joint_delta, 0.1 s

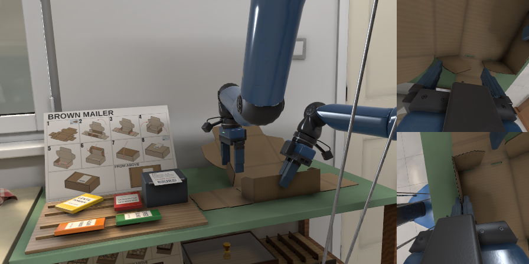R joints -20 2 89 29 -81 -72, 425 27 51, 0 51 -86, 100 0 0, 7. L joints -10 21 75 0 -97 -79, 553 134 83, -1 0 -100, -100 -3 1, 94. Torso joints 747. Base. Camera -428 517 376, 95 -27 -17, -28 -96 -4

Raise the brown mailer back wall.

R499501483498510504493 L501507480504494497499 T499 B500500500
